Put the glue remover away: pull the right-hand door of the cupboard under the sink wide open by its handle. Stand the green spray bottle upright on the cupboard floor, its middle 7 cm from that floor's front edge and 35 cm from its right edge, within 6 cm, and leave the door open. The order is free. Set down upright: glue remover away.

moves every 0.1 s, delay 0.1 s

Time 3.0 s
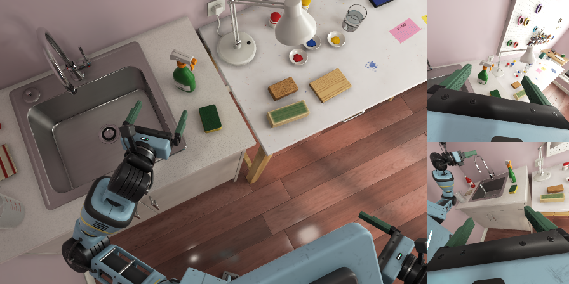C573 R582717261427537558568522570110e662762219 L469700336525529592597495475110e416742252

hold
R501505501499500500500e505501498 L501506502499500500500
R502517505497500501500e517504494 L501516504e505517507
R503534510495500502500e517520495 L501524503499500501500e508530512
R504544512493500503500e508535499 L501523501e507533513
R503540509494500502500e501537503 L499516498e504527511
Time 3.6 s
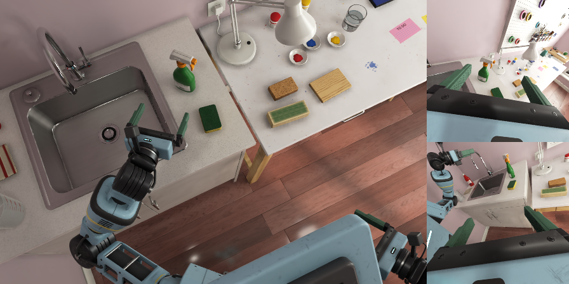C573 R584728264427539556567528569110e666766216 L470709337525531592597496475110e418749255

R502527505496500501500e500526503 L498506496502500499500e503519508
Re500511501 L499498496e502509505
R500502500 L500496498
hold
hold
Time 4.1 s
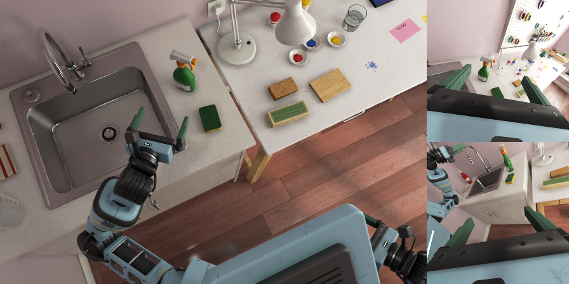C573 R584737266426541554567532567110e667777217 L469710336525529592597495475110e420757258

hold
L507503498497505501496
L515506495494510503490
L518509493492514504500
L518511492491515503493
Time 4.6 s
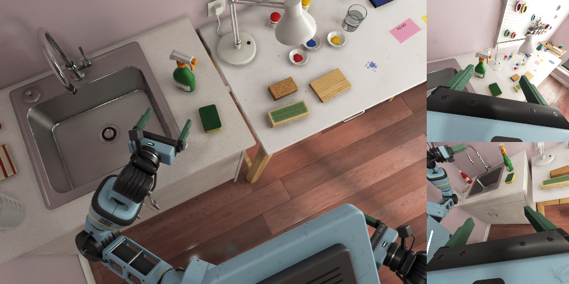C573 R584737266426541554567532567110e667778217 L475713334535537586593496463100e419754258

L520511492491516503500
L522510494492517503495
L527507497493517503500
L530507500493516504492
L524509504491511505500
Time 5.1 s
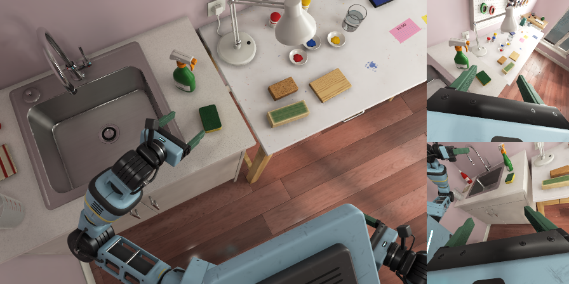C573 R584738266426541554567532567110e667778217 L488717332556551565578495438080e416742258

L514512507490506505500e491423478
L512516507490502507492e501417479
L521523505490499511500
L522530499491496513492
R501500501 L508537491494491513500
